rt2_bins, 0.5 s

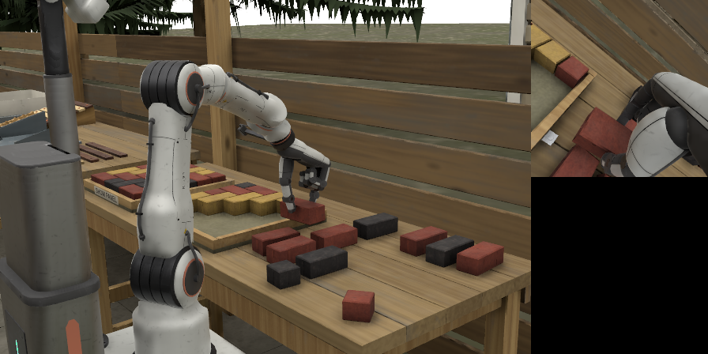R 594 247 119, 0 -1 -100, 100 7 -1, 33, tips 20 29 177, 20 101 178, 9 64 89, -15 61 79, -31 60 72. Base. Camera -478 -1096 630, 56 79 -25, 81 -59 -3

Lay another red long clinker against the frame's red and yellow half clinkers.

0 148 219 126 128 128 120 222 127 128 128 128 128 128 128 128 128 128 128 128 128 128 128 128 128 128
